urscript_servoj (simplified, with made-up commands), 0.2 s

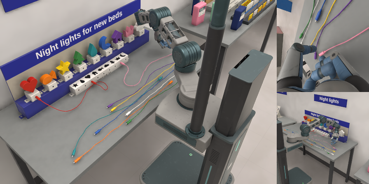R joints 40 -22 60 64 73 65 -75, 468 -382 49, -51 -25 -82, 86 -22 -47, 18, tips 0 -39 157, -16 0 127, 0 -2 144, 22 0 96. Torso joints 575. Base. Camera -391 924 1056, 49 -56 -67, -75 -66 0
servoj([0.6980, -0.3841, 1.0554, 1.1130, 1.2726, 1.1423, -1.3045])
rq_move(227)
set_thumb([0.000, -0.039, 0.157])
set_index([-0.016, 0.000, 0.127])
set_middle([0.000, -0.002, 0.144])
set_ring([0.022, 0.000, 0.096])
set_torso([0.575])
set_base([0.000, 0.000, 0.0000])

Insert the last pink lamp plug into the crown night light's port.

servoj([0.7021, -0.3762, 1.0873, 1.0937, 1.2484, 1.1273, -1.2901])
rq_move(250)
set_thumb([0.000, -0.040, 0.157])
set_index([-0.017, 0.000, 0.127])
set_middle([0.000, -0.012, 0.136])
set_ring([0.023, 0.000, 0.099])
